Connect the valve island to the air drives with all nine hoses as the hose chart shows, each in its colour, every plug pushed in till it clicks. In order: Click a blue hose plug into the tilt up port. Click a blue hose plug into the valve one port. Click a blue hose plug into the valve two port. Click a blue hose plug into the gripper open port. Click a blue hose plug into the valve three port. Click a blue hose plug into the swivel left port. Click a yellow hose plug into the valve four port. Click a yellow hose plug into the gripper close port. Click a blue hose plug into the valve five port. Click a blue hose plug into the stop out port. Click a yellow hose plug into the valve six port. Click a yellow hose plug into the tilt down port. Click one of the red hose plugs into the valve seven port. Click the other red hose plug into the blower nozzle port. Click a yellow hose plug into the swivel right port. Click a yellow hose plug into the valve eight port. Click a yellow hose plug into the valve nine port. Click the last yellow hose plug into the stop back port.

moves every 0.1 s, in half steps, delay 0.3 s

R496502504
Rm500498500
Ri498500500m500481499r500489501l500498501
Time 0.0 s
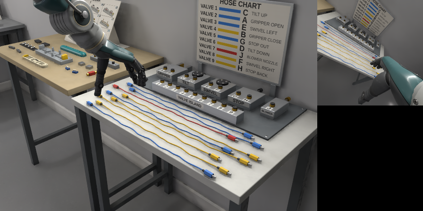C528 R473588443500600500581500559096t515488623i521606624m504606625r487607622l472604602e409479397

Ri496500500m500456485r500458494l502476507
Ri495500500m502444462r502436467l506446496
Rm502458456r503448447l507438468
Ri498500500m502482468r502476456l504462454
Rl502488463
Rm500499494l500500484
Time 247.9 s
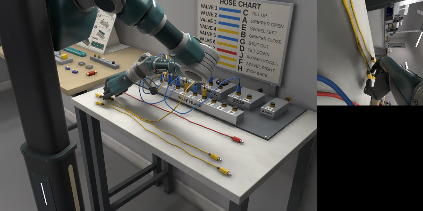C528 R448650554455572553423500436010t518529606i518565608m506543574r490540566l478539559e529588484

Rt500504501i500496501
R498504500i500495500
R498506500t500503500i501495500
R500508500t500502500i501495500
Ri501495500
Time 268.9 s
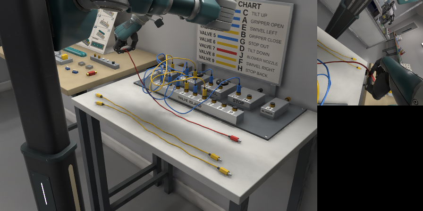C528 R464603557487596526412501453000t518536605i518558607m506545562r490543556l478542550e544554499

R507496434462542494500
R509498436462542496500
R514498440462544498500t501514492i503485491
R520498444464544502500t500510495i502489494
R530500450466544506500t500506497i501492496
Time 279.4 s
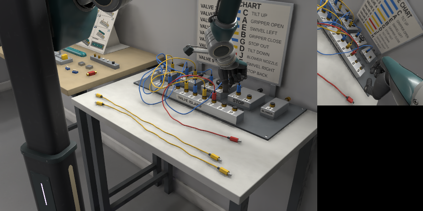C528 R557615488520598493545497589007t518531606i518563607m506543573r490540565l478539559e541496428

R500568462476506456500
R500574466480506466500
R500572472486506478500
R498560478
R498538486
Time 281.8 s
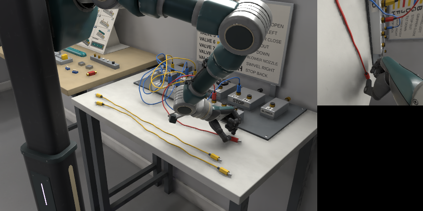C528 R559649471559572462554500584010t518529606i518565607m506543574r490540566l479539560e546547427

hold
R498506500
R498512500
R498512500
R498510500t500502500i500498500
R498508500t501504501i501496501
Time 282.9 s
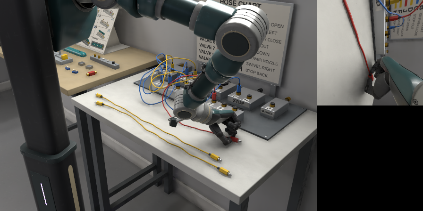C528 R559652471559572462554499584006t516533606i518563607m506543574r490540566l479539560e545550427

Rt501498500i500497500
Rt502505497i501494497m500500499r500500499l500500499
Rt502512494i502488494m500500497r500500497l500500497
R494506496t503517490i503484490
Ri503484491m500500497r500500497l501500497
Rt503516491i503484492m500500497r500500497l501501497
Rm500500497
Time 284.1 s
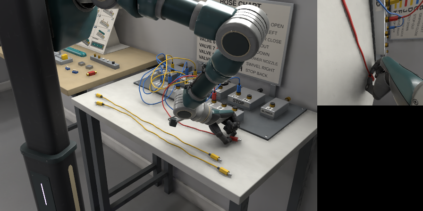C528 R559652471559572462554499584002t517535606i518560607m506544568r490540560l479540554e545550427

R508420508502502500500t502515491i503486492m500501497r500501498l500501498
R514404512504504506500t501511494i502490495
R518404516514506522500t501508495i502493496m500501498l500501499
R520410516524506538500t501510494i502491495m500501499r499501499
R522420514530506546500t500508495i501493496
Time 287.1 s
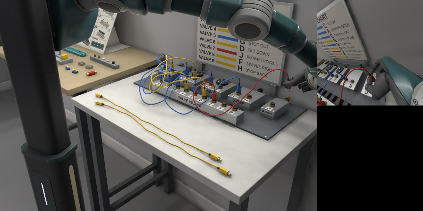C528 R607616505442561554569501573002t518536606i518558608m506545562r490544556l478542551e553544445

hold
R494496498
R492496498
hold
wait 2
R496500498
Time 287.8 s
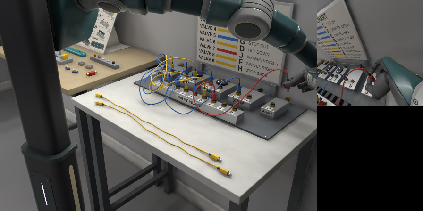C528 R607616505443561554569501572002t518535606i518558608m506545562r490544555l478542551e553543444

R496510498e502520512
R496526500e502536510
R496538500e500550508
R496540498e500550506
R494530498e500540506
R494512500
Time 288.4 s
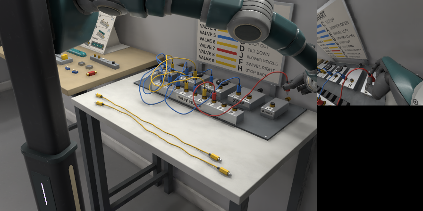C528 R607619505443561554569501572002t518535606i518558608m506545562r490544555l478542551e553546444

hold
hold
hold
hold
R484500510510500504500
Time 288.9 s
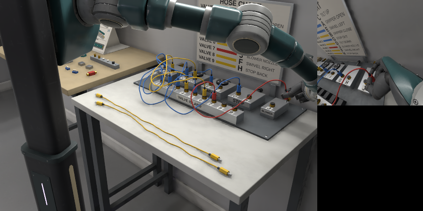C528 R607626505442561554569501572002t518535606i518558608m506545562r490544555l478542551e553552444

R472504522520500510500
R468508528526500512500
R468510528526498512500
R474514520518498508500
R480516514508500504500
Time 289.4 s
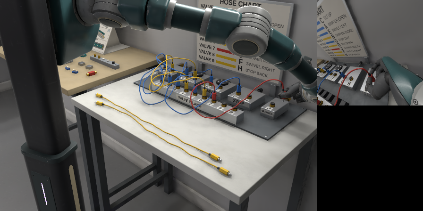C528 R604626507441555558569498572002t518535606i518558608m506545562r490544555l478542551e553555445

R488508506
hold
hold
hold
hold
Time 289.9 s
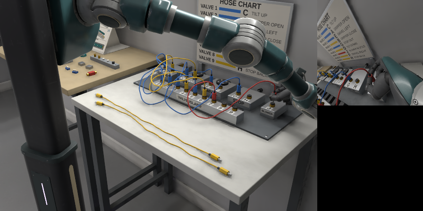C528 R600630512437544564569492572002t518535606i518558608m506545562r490544555l478542551e552562449

hold
R496498498
R496500500
R494504504
R494506506
R494506504
R492506502
R492506500t499507497i502492495
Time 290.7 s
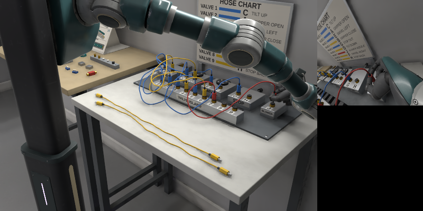C528 R600630512437544564569492572002t518535606i518558608m506545562r490544555l478542551e552563450

R494508500t499509496i502490494
R494510500t499511495i502488493
R494512500t500513494i503487492
R494496500t500515492i503485490
hold
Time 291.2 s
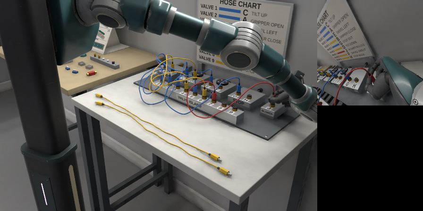C528 R599632513437544565569492572002t518535606i519558607m506545562r490544555l478542551e551565452

hold
hold
hold
hold
R492496502500500496500t501517491i502484489
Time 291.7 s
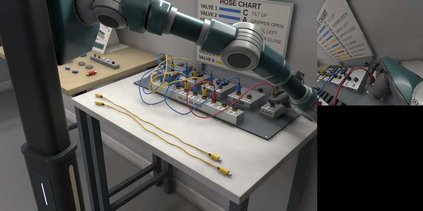C528 R599633513437544564569493572001t518536606i520558607m506545562r490544555l478542551e551565451

R492498502500500494500
R492502500500500494500
R492508500
R492514500
R492518498
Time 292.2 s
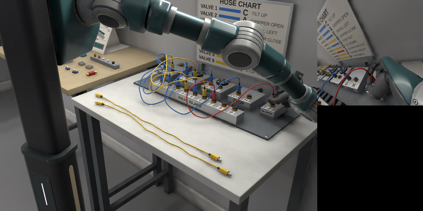C528 R599633513438545564569491572001t518536606i519558607m506545562r490544555l478542551e551564450

R492520496
R490522496
R490522498
R490516500t499515493
R490516502t500516491i502483490
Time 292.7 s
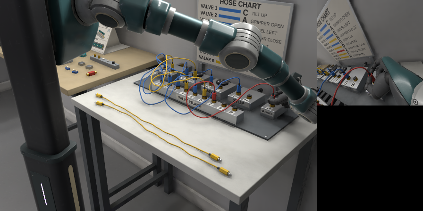C528 R599633513439546565569489572000t519536605i519558607m506545562r490544555l478542551e551566452

hold
hold
R490514500
Rt499512494i501487493
R490506500t500504498i500495498
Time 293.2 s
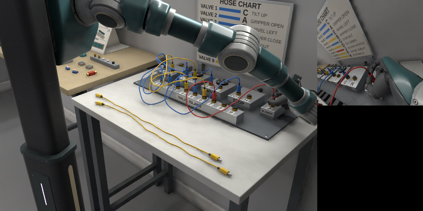C528 R599635513439546565569489572000t520537604i520559607m506545562r490544555l478542551e550567452

R490500500t500499500i500500501
R490498500t500498500i500501500
Rt500497502i500501500
Rt500497501i500502499
Rt499494501i499505499m500499502r500499501l500499501
Rt498494501i499506499m500498506r500497503
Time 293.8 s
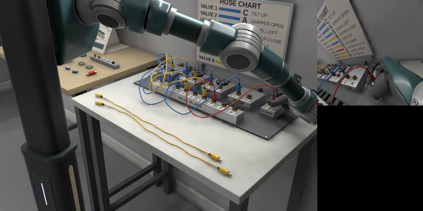C528 R599635513439546564569490572002t520536604i520560608m506545562r490544555l478542551e551566451

Ri498504500m500499508r500497507l501498505
Rt498498501m500499507r500499504l501499504
R498496498m500500506r500500503l501498504
Rt499499500r500500502l500499504
Rm500500503l500500504
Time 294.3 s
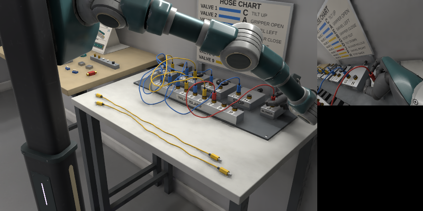C528 R598635513439546564569490572012t519528606i518567607m506543567r490541559l478540552e551565451

R494498500r500500502
Rr500500502
R496492500r500500502
R496478500r500500502e498492510
R496462498e496476512
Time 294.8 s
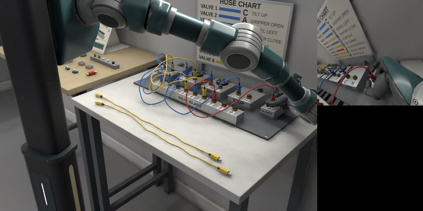C528 R599635513439546564569490572013t517527606i517567607m506543574r490541563l478539559e551565451

R494454498e496468512
R492458498e496472508
R494470500e498484508
hold
hold
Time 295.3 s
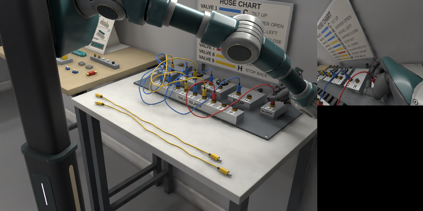C528 R599628513439546564569490572013t517527606i517567607m506543574r490541566l478539559e551559451

hold
hold
R502470490t500499500i500501500
R508444484t500498500i500502500
R496426484500498500500
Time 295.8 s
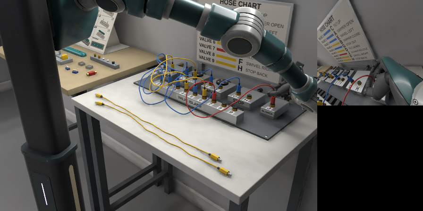C528 R599625513439546564569491572013t517527606i517567607m506543574r490541566l478539559e551556451

R468424496500492500500
R430438515500478500500
R402460531500464500500t500503500i500498500
R390478541500454498500
R388488543498450494500t500508497i501493497m500500498r500500498l501500498
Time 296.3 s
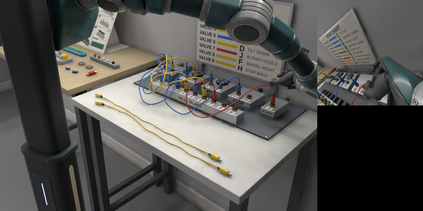C528 R598612511437546563567491574016t517525606i517569607m506543574r490541566l478539559e552543442

R394494541494450484500t499500500i500499500m500501500r500499500l501500500
R400494537492450474500t500505498i501494498m500500498r500500499l500500499
R406494535492452468500t500497502i499501502m500500501r500500501l500500501
R412496535494454466500t500501500i500497500
R416496533498454464500t500498502i499503502r500500501
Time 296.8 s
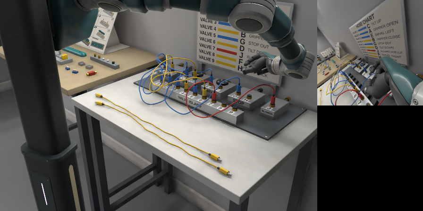C528 R570606520421551533533490594008t517531605i518564606m507543573r490540565l479539558e552537439

R420494531500454464500
R422494531504456464500
R422496529508458464500t500499500
R424496527512458464500e506494522
R426494525514456464500e506494526
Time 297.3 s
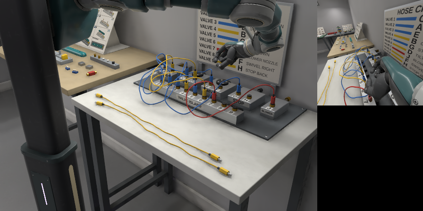C528 R549606527432573500492492599009t517530606i518564607m507543574r490540566l479539559e553536441

R426496525516456466500e506496528
R424496523518458468500
R424496521522458470500
R426498517524456472500
R426498517528456474500
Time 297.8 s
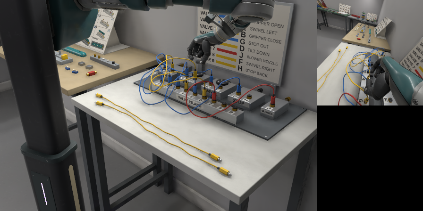C528 R531606534463592486451494587011t517529607i517565608m507543574r490540566l479539559e554535448

R424498517530458476500
R424498515530458478500
R424498513532456482500
R422500513534456486500
R422500513534456488500
